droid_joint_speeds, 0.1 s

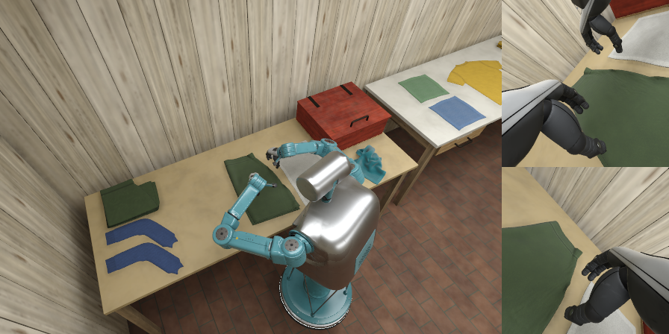R joints 69 39 -51 123 37 -111 73, 518 -201 941, 1 0 -100, 95 -30 1, 62, tips 15 8 124, 21 85 125, 4 86 125. L joints 88 25 -72 116 56 -81 49, 479 2 953, 0 -1 -100, -80 60 0, 63, tips 15 -8 125, 21 -85 126, 4 -86 125. Torso joints 233. Base. Camera -126 695 2299, 42 -46 -78, -77 -64 -4

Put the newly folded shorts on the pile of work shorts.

[0.29, 0.00, -0.23, 0.24, 0.31, -0.23, 0.50, 0.35, 0.000, 0.000, 0.000, 0.000, 0.000, 0.000, 0.000, 0.000, 0.000, 0.03, 0.24, 0.11, -0.19, 0.22, 0.16, -0.40, 0.35, 0.000, 0.000, 0.000, 0.000, 0.000, 0.000, 0.000, 0.000, 0.000, -0.009, 0.000, 0.000, 0.00]
